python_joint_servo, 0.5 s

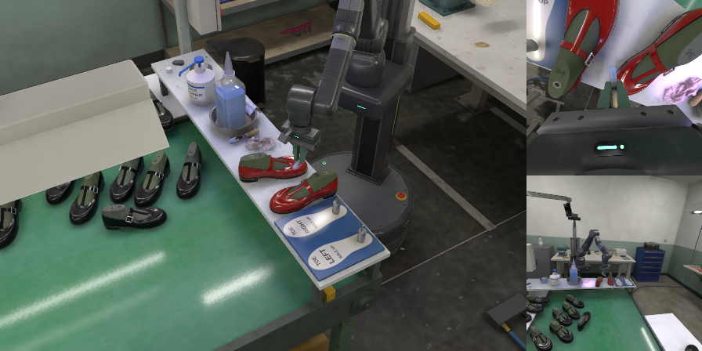R joints -13 48 75 0 59 10, 617 67 86, -3 -1 -100, 6 -100 1, 9. Torso joints 497. Base. Camera 1737 716 1243, -59 -42 -69, -57 82 -1
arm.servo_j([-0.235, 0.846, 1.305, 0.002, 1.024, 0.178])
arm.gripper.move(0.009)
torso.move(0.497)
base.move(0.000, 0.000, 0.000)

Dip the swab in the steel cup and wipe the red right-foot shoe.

arm.servo_j([-0.235, 0.856, 1.294, 0.006, 1.023, 0.173])
arm.gripper.move(0.000)
